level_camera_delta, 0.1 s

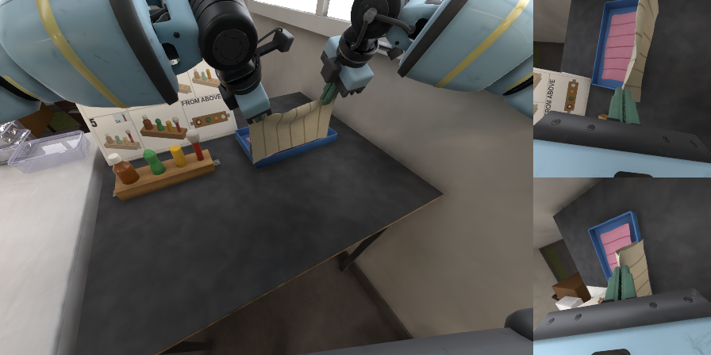R 154 213 469, -10 89 44, 36 44 -82, 2. L -21 215 387, 15 84 53, 38 44 -81, 2. Base. Camera 399, 0 74 67, 100 0 0

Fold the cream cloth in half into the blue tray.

R490502550513501503499 L491503549512500506498 B500500500
